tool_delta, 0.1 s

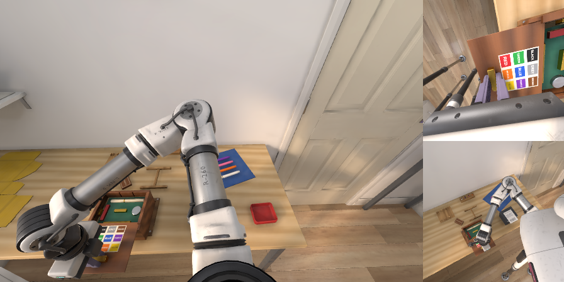R -323 551 128, 0 100 0, -3 0 100, 13. Base. Camera 654, 0 65 76, 100 0 0

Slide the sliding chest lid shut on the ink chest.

R500505500500500500487 B500500500
